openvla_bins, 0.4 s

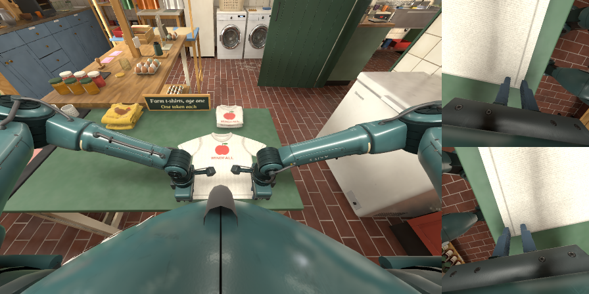R 127 172 554, -1 64 76, 1 -76 64, 22. L -114 176 550, -1 64 77, 1 77 -64, 22. Base. Head 0 50. Camera 549, 0 -64 -77

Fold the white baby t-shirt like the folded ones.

128 128 130 128 128 128 42 128 128 128 128 128 128 39 128 128 128 128 128
